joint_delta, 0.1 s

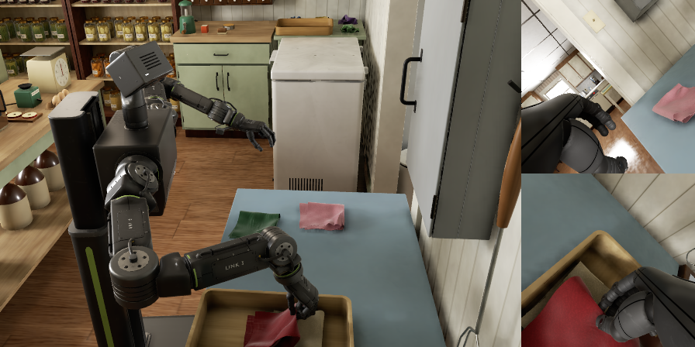R joints 47 81 -49 108 73 -73 33, 453 -409 840, -29 4 -95, 95 -12 -30, 0, tips 13 34 103, 19 47 105, 5 47 104, -9 36 47, -19 36 43. L joints 67 112 -83 141 29 -14 59, 407 318 927, 47 -16 -87, -82 28 -50, 34, tips 12 -16 104, 20 -62 106, 5 -63 105, -8 -34 55, -18 -33 50. Torso joints 616. Base. Camera 379 -1286 1675, 0 88 -47, 100 -2 -3

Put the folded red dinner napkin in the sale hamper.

R512443496432479480476499t502507497i500496498m500497498r500500500l500500500 L500500500500500500500501t500500500i500499500m500500500r500500500l501501500 B500500500
